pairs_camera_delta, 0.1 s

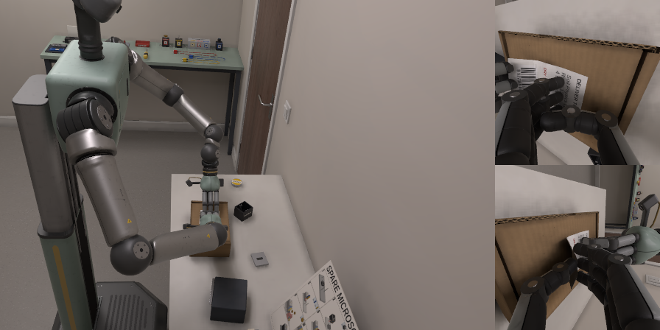R -147 214 1487, -18 -4 98, 2 -100 -4, 0, tips 0 -9 145, 23 4 146, 0 6 147, -23 3 146. L -150 185 1589, -2 100 10, -15 -10 98, 0, tips 0 -27 104, 23 -26 146, 0 -27 147, -23 -28 147. Base. Camera 1158, 12 -81 -58

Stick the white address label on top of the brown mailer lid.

R: position x=+0 y=+1 z=+0 rotation rx=+0.0 ry=-0.1 rz=+0.1 thumb thumb_x=+0 thumb_y=+2 thumb_z=-1 index index_x=+0 index_y=-1 index_z=+0 middle middle_x=+0 middle_y=-4 middle_z=-2 ring ring_x=+0 ring_y=-1 ring_z=+0 | L: position x=+0 y=+4 z=-4 rotation rx=+1.2 ry=-0.2 rz=+0.2 thumb thumb_x=+0 thumb_y=+0 thumb_z=+1 index index_x=+0 index_y=+1 index_z=+1 middle middle_x=+0 middle_y=+1 middle_z=+0 ring ring_x=+0 ring_y=+3 ring_z=+0 | base forward=+0 left=+0 turn_left=+0.0
